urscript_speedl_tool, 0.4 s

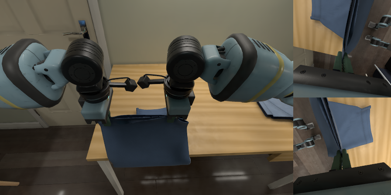R 75 330 263, 0 100 9, -1 -9 100, 4. L -122 333 251, -1 100 8, 1 8 -100, 4. Base. Head 0 43. Camera 1286, 0 68 73, 100 0 0

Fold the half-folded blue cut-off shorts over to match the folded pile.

speedl(in_tool([0.000, 0.000, 0.000, 0.00, 0.00, 0.00]), a=5) # right
rq_move(255) # right
speedl(in_tool([0.001, 0.001, 0.001, 0.00, 0.00, 0.00]), a=5) # left
rq_move(255) # left
set_base([-0.001, 0.000, 0.000])
set_head([0.00, 0.00])
